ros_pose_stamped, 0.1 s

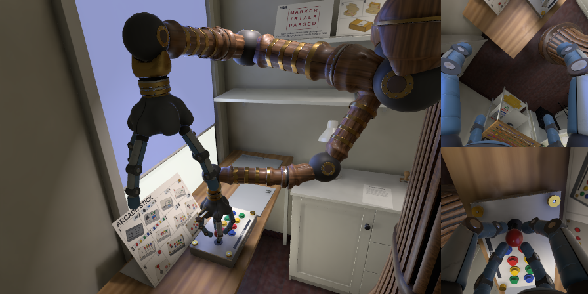R 636 135 957, 0 0 -100, 63 -78 0, 43, tips 0 -31 179, 31 0 179, 0 31 179, -31 0 179. L 526 488 1449, 0 0 -100, 0 -100 0, 195, tips 0 110 179, 110 0 179, 0 -110 179, -110 0 179. Base. Camera 173 873 1722, 45 -80 -39, -88 -46 -7
right_pose: {position: {x: 0.6361, y: 0.1347, z: 0.9568}, orientation: {x: 0.943, y: 0.331, z: 0.002, w: 0.001}}
right_gripper: {position: 0.0429}
right_thumb: {thumb_x: 0.0000, thumb_y: -0.0314, thumb_z: 0.1786}
right_index: {index_x: 0.0306, index_y: 0.0003, index_z: 0.1786}
right_middle: {middle_x: -0.0002, middle_y: 0.0311, middle_z: 0.1793}
right_ring: {ring_x: -0.0311, ring_y: 0.0001, ring_z: 0.1789}
left_pose: {position: {x: 0.5260, y: 0.4880, z: 1.4492}, orientation: {x: 1.000, y: 0.000, z: -0.001, w: 0.000}}
left_gripper: {position: 0.1954}
left_thumb: {thumb_x: 0.0000, thumb_y: 0.1098, thumb_z: 0.1788}
left_index: {index_x: 0.1098, index_y: 0.0000, index_z: 0.1788}
left_middle: {middle_x: 0.0000, middle_y: -0.1099, middle_z: 0.1788}
left_ring: {ring_x: -0.1099, ring_y: 0.0000, ring_z: 0.1788}
base: {forward: 0.0000, left: 0.0000, turn_left: 0.000}

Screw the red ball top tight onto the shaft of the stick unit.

right_pose: {position: {x: 0.6363, y: 0.1344, z: 0.9571}, orientation: {x: 0.847, y: 0.532, z: 0.001, w: 0.001}}
right_thumb: {thumb_x: 0.0000, thumb_y: -0.0313, thumb_z: 0.1785}
right_index: {index_x: 0.0308, index_y: 0.0003, index_z: 0.1786}
right_middle: {middle_x: -0.0002, middle_y: 0.0314, middle_z: 0.1792}
right_ring: {ring_x: -0.0317, ring_y: 0.0002, ring_z: 0.1789}
left_pose: {position: {x: 0.5261, y: 0.4879, z: 1.4492}, orientation: {x: 1.000, y: 0.000, z: 0.000, w: -0.001}}
base: {forward: 0.0001, left: 0.0000, turn_left: 0.000}
